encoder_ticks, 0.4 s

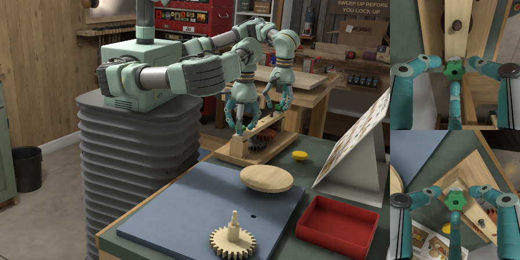R joints 102 23 -87 113 -114 113 134, 409 -51 134, 0 0 -100, -18 98 0, 50, tips 0 -33 147, 28 16 146, -28 17 147. L joints 116 48 -109 107 -106 104 -134, 469 254 134, 0 0 -100, -93 -38 0, 50, tips 0 32 146, 29 -16 146, -29 -17 146. Torso joints 332. Base. Camera 732 -1208 565, -36 86 -35, 92 40 4
3214,2307,1058,3339,755,3333,3574,50,0,-33,147,28,16,146,-28,17,147,3368,2589,809,3267,843,3226,523,50,0,32,146,29,-16,146,-29,-17,146,332,0,0,2048

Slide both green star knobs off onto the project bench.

3217,2308,1053,3338,760,3328,3530,12,0,-16,146,14,9,146,-15,8,146,3365,2590,813,3267,841,3229,566,19,0,15,147,14,-8,147,-15,-9,146,332,0,0,2048
